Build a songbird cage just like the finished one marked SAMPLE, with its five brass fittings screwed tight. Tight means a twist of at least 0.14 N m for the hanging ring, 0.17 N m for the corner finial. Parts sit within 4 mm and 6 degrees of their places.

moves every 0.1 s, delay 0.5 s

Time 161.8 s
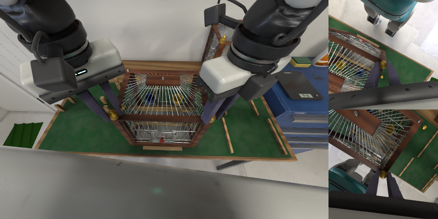C558 R532572285500600500595500530024e603492265 L466572287500600501413500451024e391509286 E507557

R499501501500552500500e487481487 L500501499500552501500
R500501500500552500500 L500501499499552501500
R500501500501548499510 L500501499499548501510e502506504
R500501500500531499500 L500501500500532500500
R500501500500513500500 L500501500500514500500
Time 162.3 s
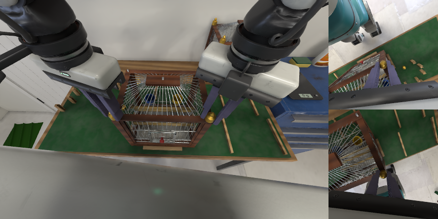C557 R532573285500600500578500438024e599484260 L467572287500600501411500545024e392514288 E507557

R500500500500504500500
R500500500500497500500 L500500500500497500500
R500500500500478500500 L500500500500478500500
R500500500500459500500 L500500500500459500500
R500500501500450500500 L500500500500450500500e497489495
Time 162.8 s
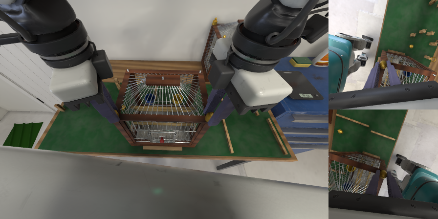C557 R532572285500600500513500401028e593475254 L467572287500600500468500595032e393518290 E507557

R500500501500448500500 L500499500500448500500
R500500500500448500500 L500499500500448500500
R500500500500448500500 L500500500500449500500
R500500500500449500500e507514508 L500500500500449500500e498489495
R500500500500449500500 L500500499500449499500
